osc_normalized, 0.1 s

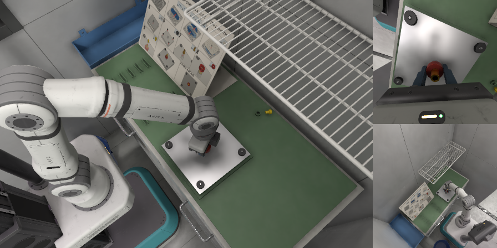R 447 -173 71, 1 0 -100, 90 44 1, 40. Base. Camera 262 -434 868, 21 41 -89, 80 -60 -9

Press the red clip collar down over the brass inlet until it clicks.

[0.000, 0.000, 0.000, 0.000, 0.000, 0.000, -0.01, 0.000, 0.000, 0.000]
